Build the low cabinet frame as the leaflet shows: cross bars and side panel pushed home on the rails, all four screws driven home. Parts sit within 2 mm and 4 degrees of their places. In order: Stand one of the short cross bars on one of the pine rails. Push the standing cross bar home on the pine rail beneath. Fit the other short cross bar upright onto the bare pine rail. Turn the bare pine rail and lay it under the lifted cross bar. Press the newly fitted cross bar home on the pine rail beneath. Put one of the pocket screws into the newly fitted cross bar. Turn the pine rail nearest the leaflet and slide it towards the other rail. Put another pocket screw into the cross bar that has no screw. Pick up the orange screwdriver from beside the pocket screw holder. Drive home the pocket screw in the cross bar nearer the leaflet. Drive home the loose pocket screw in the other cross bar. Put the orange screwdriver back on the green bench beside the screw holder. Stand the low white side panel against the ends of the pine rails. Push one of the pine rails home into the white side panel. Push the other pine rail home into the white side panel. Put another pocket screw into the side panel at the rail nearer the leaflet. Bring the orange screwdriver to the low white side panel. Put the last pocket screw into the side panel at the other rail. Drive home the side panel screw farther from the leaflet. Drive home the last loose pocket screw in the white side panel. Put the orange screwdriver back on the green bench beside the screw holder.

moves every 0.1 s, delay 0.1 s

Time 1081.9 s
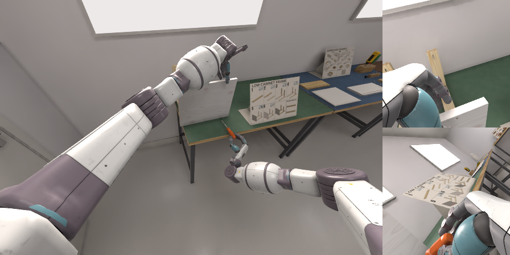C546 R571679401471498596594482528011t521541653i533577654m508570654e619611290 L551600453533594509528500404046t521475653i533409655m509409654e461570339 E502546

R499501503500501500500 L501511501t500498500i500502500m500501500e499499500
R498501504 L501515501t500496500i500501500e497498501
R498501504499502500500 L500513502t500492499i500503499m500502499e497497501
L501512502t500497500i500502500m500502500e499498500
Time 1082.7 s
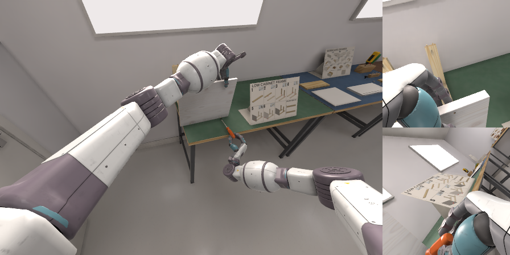C546 R570680403473499596595483527011t521541653i533577654m508570654e617612291 L552607454532594510529500404035t522469653i533414654m509413654e461569340 E502546

Lt501491498i500504499m500503499
Lt500499500i500502500m500502500
Lt500499500i500503500m500504500
Lt499501500i500499500m500500501
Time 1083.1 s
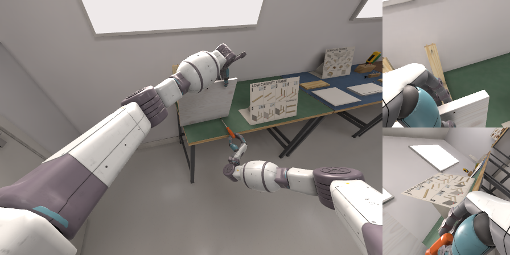C546 R570680403473499596595483527011t521541653i533577654m508570654e617612291 L552608454533594510529500404027t522464652i533417654m509416654e461569340 E502546

Lt500491498i500504499m500503499
Lt500500501i500501501m500501501
Lt500498500i500502500m500502500
Lt500505502i500498501m500499501
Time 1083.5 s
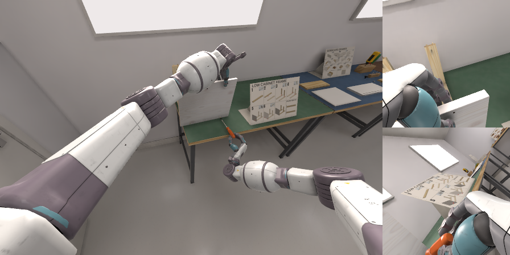C546 R570680403473499596595483527011t521541653i533577654m508570654e617612291 L552608454533594509529500404023t522462652i533419654m509419654e461569340 E502546

Li501500500m501500500
Lt500500501i500503500m500503500
Lt500496499i500503499m500503499
Lt500498500i500501500m500501500
Lt500497499i500501500m500501500
Lt500492498i499504499m500504499
